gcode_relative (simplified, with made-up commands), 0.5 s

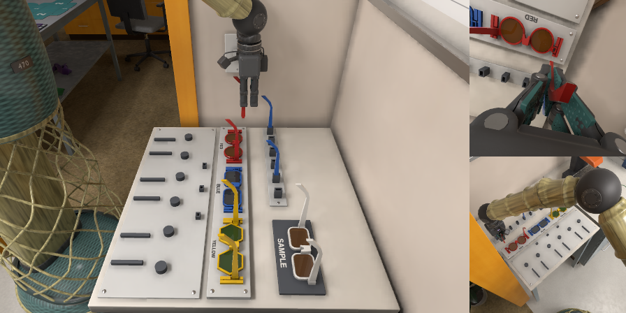R 750 229 129, 2 1 -100, -33 94 0, 4. Base. Camera 990 -554 592, -26 72 -64, 94 34 0

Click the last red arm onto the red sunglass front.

G91 G1 X-1.8 Y3.7 Z-8.4 A-0.1 B0.2 C-0.2 S0.0
